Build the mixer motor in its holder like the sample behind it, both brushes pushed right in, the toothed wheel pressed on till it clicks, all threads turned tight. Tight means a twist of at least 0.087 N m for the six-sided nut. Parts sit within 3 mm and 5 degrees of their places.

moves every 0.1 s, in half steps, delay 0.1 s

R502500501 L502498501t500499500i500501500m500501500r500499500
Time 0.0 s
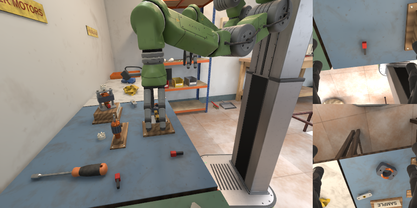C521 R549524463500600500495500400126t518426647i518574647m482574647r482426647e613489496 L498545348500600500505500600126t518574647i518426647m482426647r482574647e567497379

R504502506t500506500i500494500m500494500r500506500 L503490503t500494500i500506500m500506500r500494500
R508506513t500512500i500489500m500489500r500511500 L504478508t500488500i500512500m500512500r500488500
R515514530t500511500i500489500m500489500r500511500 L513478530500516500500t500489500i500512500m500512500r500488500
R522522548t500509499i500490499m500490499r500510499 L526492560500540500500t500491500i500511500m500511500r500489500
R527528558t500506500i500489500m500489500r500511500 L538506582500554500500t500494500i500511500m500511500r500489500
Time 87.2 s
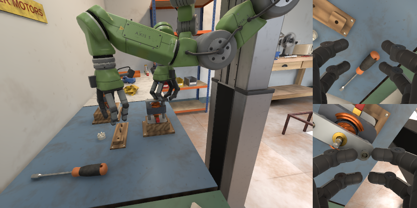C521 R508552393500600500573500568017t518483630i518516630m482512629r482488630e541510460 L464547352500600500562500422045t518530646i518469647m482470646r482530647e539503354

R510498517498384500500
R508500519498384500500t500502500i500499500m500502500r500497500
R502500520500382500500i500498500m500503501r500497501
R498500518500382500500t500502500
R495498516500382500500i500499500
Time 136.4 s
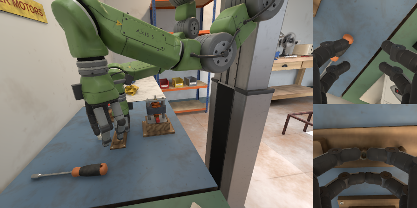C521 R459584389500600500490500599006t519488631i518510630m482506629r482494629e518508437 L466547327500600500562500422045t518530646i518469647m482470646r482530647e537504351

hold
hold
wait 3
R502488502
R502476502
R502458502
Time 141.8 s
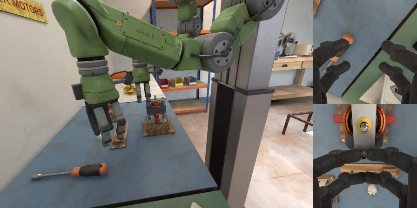C521 R484552395501600500492500400004t518489629i518509630m482506629r482494629e534513449 L466547327500600501562500422045t518530646i518469647m482470646r482530647e537504351

R508504521502616500500e513502515
R508504519500600500500e513502513
R509504515500580500500t500507496i500489495m500491494r500510494e511504511
R509504511502552500500t500502499i500496499m500497499r500503499e507502509
R507502509502528500500t500499500i500500501m500501500r500499500e505500507
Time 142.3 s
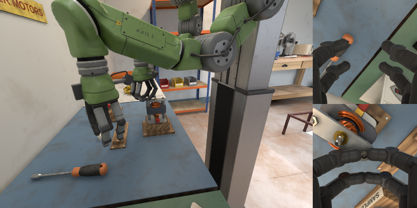C521 R486552398501600500422500437005t518489629i518510630m482506629r482494629e536513451 L466547327500600501562500422045t518530646i518469647m482470646r482530647e537504351

R503502506500514500500i500501500e504496504 Le500502500
R502502504500498500500t500498500i500501500m500502500r500498500
R498502500502452500500t500498500i500502500m500502500r500498500
R493500493502406502500t500496500i500504500m500504500r500496500
R493500487500386500500t500496500
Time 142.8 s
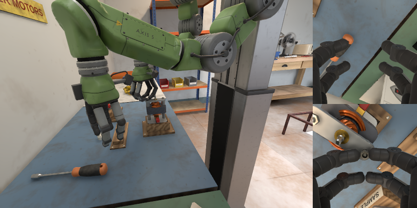C521 R485552397500600500444500417011t518486629i518513630m482509630r482491630e536511451 L466547328500600500562500422045t518530646i518469647m482470646r482530647e537504351

R498500484500382500500i500503500
R502500482500382500500t500498500
R504500482500382500500
R507500485498382500500
R511500487498384502500t501503502i500499502m500499501r500502501
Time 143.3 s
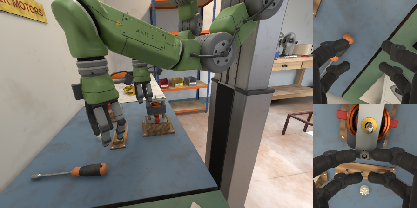C521 R485552393501600500548500413017t518483629i518516629m482511630r482488630e534507449 L466547327500600500562500422045t518530646i518469647m482470646r482530647e537504351

R513500491500394502500t501506502i500497502
R513500493500412500500i500497501
R510502497500448500500t500499500i500496500
R506502501t500502498i500496498m500495497r500505497
R504502502500498500500t500505497i500492495m500490494r500510494
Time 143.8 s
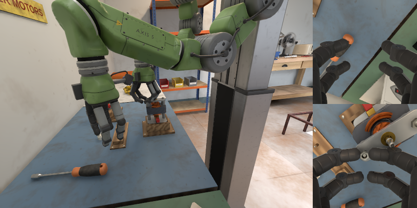C521 R487552391500600501591500459008t519487630i518511630m482509630r482491630e534505449 L466547328500600500562500422045t518530646i518469647m482470646r482530647e537504351

Rt500509495i500488492m500486491r500513491
Ri500489494m500490494r500510494
R500498502498508500500t500508496i500489494m500489494r500511494
R496498504498548500500
R491498507500594500500i500489495
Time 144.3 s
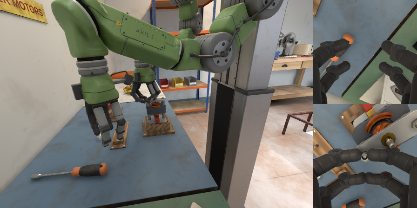C521 R486552391500600500584500446004t519490629i518510629m482506629r482494629e534506449 L466547328500600500562500422045t518530646i518469647m482470646r482530647e537504351

R489498513500614500500t500506498i500491496m500490495r500510495
R489498515500618502500t500503499i500495498m500494497r500506497
R491498515502618500500t500498501i500501501m500500501r500500501
R494500518502618500500t500497502i500502501m500502501r500498501
R498500520500618500500 L500500502
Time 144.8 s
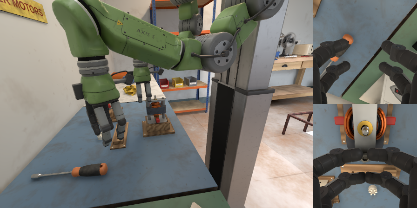C521 R485552395500600500492500400006t519489630i518511630m482507630r482493630e535510449 L466546327500600501562501422045t518530646i518469647m482470646r482530647e537504351

R502500522500616500500
R506502519500600500500i500499500m500499499r500501499
R509502513500578500500t500501500i500497499m500498499r500502499
R507502509502552500500t500501500i500499500m500499500r500501500
R506502505502530500500t500499500i500501500m500501500r500499500
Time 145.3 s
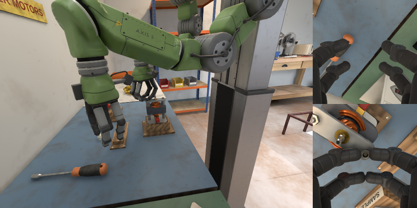C521 R486552398500600500422500437007t519489630i518513630m482507630r482493630e536514451 L466547328500600500562500422045t518530646i518469647m482470646r482530647e537504351

Rt500498500i500502500m500502500r500498500
R504500502t500497500i500503500m500503500r500497500
R502500502500500500500t500496500m500504500r500496500
R502500502t500496500i500504500m500504500r500496500
R502500500500492500500t500496501i500504501
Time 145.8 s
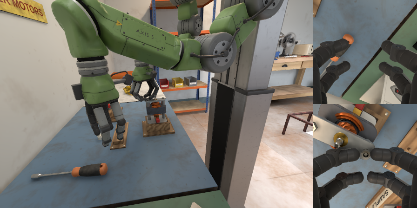C521 R486552399501600500419500442014t519485629i518515630m482511630r482489630e536514451 L466547328500600500562500422045t518530646i518469647m482470646r482530647e537504351

R497500494500452502500e498488498 Le500502500
R489498487500408502500t500498501
R489498485500386500500i500502501
R496500484498382500500
R500500482498382500500
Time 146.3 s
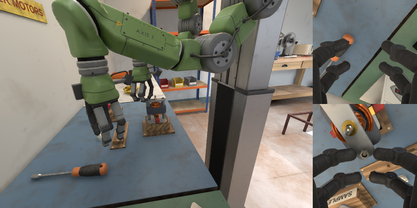C521 R484552395500600500485500401020t519483630i518518630m482513630r482487630e534510449 L466547328500600500562500422045t518530646i518469647m482470646r482530647e537504351

R504500482500382500500t500501500i500500501
R507498485500382502500i500498499
R511498487498386502500t500503501i500497500m500498501r500502501
R515500489500394500500t500505501i500499500m500497501
R515500495500412500500i500499499r500502500
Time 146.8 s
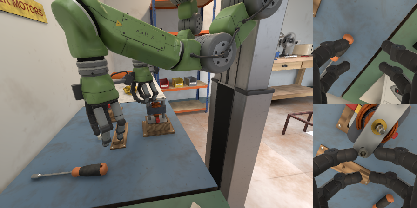C521 R486552390500600500579500439019t519486631i518521632m482512631r482489631e534507448 L466547327500600501562500422045t518530646i518469647m482470646r482530647e537504351

R510500501500446500500t500500499i500495498m500498499r500502499
Rt500503497i500488494m500494496r500507496
Rt500506495i500483491m500489492r500512492
Rt500508495i500483491m500488492r500512492
Rt500508497i500485493m500490495r500510495
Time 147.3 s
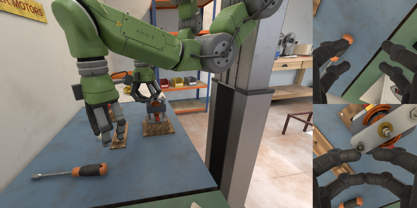C521 R487552390500600500591500459003t519491627i518511627m482506628r482494627e534506448 L466547327500600501562500422045t518530646i518469647m482470646r482530647e537504351

R499500506498510500500i500492497
R495500510500550500500t500504500i500496500r500510495
R493500513500590500500t500496504i500503505m500504502r500496502e500504502 Le500502500
R497500512500570500500t500495505i500504505
R503502508500528500500t500495505r500496502
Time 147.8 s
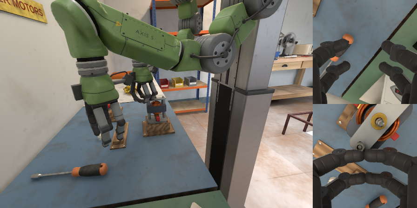C521 R484551391500600500566500425000t518492629i518508629m482508629r482492629e533506448 L466547327500600501562500422045t518530646i518469647m482470646r482530647e537504351

R505502507500508500500t500496504
Rt500498502
Ri500499500
R502500502500500500500t500499501
hold
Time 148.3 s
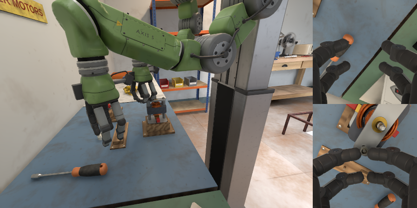C521 R484551391501600500565500424007t518488632i518511631m482510630r482490630e533506448 L466547328500600500562500422045t518530646i518469647m482470646r482530647e537504351

R502500502t500501500
Ri500498499
hold
Rt500497499i500502499m500504500r500495500
R504500502t500495499i500504499m500505500r500494500
R504500502498500502500t500494499i500505499
R504500502t500498499
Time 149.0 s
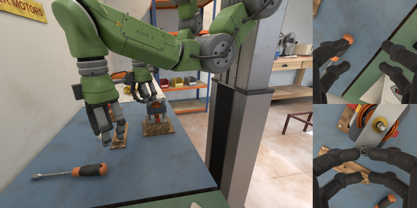C521 R485551391501600500564500423012t518485631i518513630m482513630r482486630e534506448 L466547328500600500562500422045t518530646i518469647m482470646r482530647e537504351

R504500504i500501500
R506500505
Rt500501500
hold
hold
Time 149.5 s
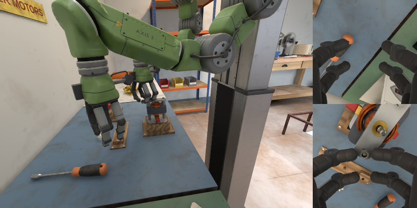C521 R485552392500600500564500424015t518484630i518515630m482515630r482485630e534507449 L466547328500600500562500422045t518530646i518469647m482470646r482530647e537504351

R508498497500452500500
R515498493502410500500t500503500i500498500m500498500r500503500
R511498495502432500500t500505500i500496500m500496500r500505500
R506500501500474500500m500496500
Rt500499500i500499500m500499500r500501500
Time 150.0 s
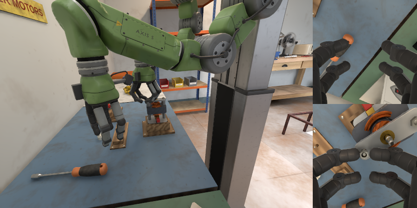C521 R487552391500600500591500459008t518488631i518512630m482512630r482488631e534505449 L466547328500600500562500422045t518530646i518469647m482470646r482530647e537504351

Rt500501498i500497498m500497498r500503497
Rt500505496i500492495m500493495r500508495
Rt500507496i500490494m500490494r500510494
hold
R502498502500508502500t500508497i500489495m500492497r500507497
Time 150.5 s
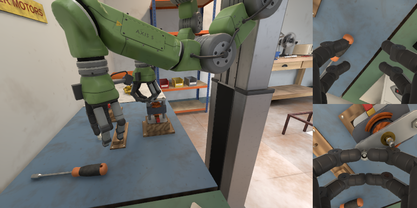C521 R487552391500600500591500459005t518489629i518510629m482507627r482494627e535505449 L466547328500600500562500422045t518530646i518469647m482470646r482530647e537504351

R495498506500548500500r500508497
R491498509500592500500t500509496i500488494m500492496
R491498513500614500500m500491495r500509495
R493498515500618500500t500507497i500489495m500493497r500507497
R496498518500618500500t500506497i500492497m500496498r500504498
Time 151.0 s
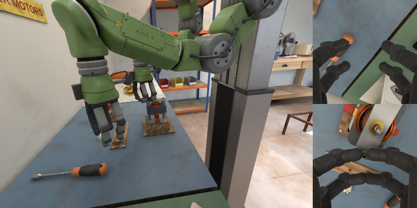C521 R485551393500600500535500406005t518490630i518510630m482506628r482494628e534508449 L466547328500600500562500422045t518530646i518469647m482470646r482530647e537504351

R500498518500618500500t500504498i500494497m500498499r500502499
R504500518500618500500t500503498i500495498m500499500r500501500
R506500517502614500500i500496498m500501500r500499500
R509500513502598500500t500502499i500497499m500501501
R509500509500576500500t500501499i500498499r500499500
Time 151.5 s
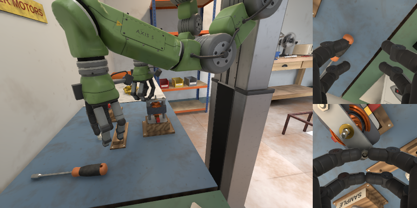C521 R485551398500600500436500423006t518489631i518511631m482508629r482493629e536512451 L466547328500600500562500422045t518530646i518469647m482470646r482530647e537504351

R507500507500550500500t500501500i500499500r500501500
R504500504500528500500t500500499i500501500r500501500
R504500502500512500500t500499500m500501499r500499500
R502500500500496500500t500498500i500502500r500498500
R496500496500450500500t500498500i500502500m500503500r500497500
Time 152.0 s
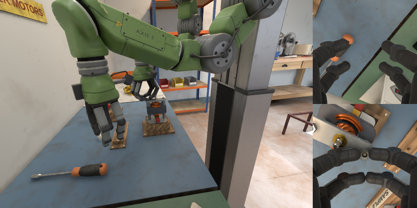C521 R486552398500600500420500440009t518487631i518513631m482508629r482492629e536513451 L466547328500600500562500422045t518530646i518469647m482470646r482530647e537504351

R491498491500406500500t500496500i500504500m500504500r500496500
R493498487500386500500t500497500i500503500m500504501r500495501
R498500484500384502500t500499500i500501500m500504501e495478493 Le500502500
R502500484500382502500r500497501
R503498484500382500500m500502501r500498501
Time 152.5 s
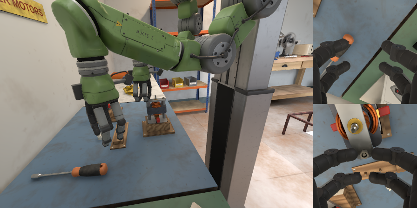C521 R484551394500600501507501400015t518484631i518516631m482513630r482487630e534509449 L466546328500600500562500422045t518530646i518469647m482470646r482530647e537505351

R507500485500384500500
R511500487498386500500t500504500i500497500m500498501r500502501
R513500491498394500500t500505500i500495500m500496500r500504500
R513498495500410500500t500501500i500499500m500499500r500501500
R510498497500446500500t500503498i500495497m500495497r500505497
